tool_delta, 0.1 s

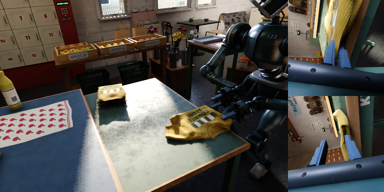R 359 573 935, -90 8 -43, 8 100 2, 40. L 376 594 800, -93 25 -25, 23 97 10, 7. Base. Camera 618, -3 47 88, 100 7 0

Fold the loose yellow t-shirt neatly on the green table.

R499499504502501500500 L500500500500500500497 B500500500
